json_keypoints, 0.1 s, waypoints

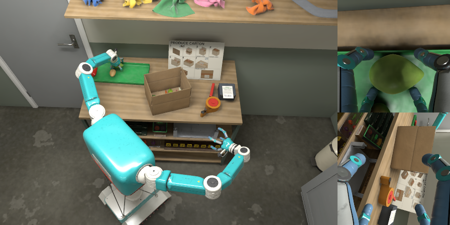R 520 -319 166, -1 93 -37, 69 28 66, 110, tips 0 -62 123, 62 0 123, 0 62 123, -62 0 124. L 485 709 35, 30 28 -91, 95 -9 29, 83, tips 0 48 123, 47 0 123, 0 -48 123, -48 0 123. Base. Camera -206 -681 1642, 36 40 -84, 74 -67 0
{"right": {"points": [521.6, -430.5, 210.1, 474.7, -337.1, 122.2, 565.2, -301.1, 208.9], "thumb": [0.0, -61.8, 123.3], "index": [61.6, 0.0, 122.9], "middle": [0.0, 62.1, 123.0], "ring": [-61.9, 0.0, 123.5]}, "left": {"points": [448.7, 675.4, 144.4, 533.5, 704.4, 49.6, 435.7, 713.8, 20.4], "thumb": [0.0, 48.2, 123.2], "index": [47.1, 0.0, 122.7], "middle": [0.0, -47.7, 123.2], "ring": [-47.9, 0.0, 123.2]}, "base": [0.0, 0.0, 0.000]}

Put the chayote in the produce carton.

{"right": {"points": [520.8, -431.2, 211.6, 474.5, -338.6, 122.5, 564.5, -301.7, 209.6], "thumb": [0.0, -62.1, 123.1], "middle": [0.0, 62.9, 123.8], "ring": [-61.8, 0.0, 123.6]}, "left": {"points": [450.6, 677.4, 138.5, 531.7, 706.9, 42.6, 441.2, 714.6, 15.3], "thumb": [0.0, 45.6, 123.2], "index": [40.4, 0.0, 122.7], "middle": [0.0, -41.4, 123.1], "ring": [-41.3, 0.0, 123.1]}, "base": [-0.1, 0.0, 0.001]}
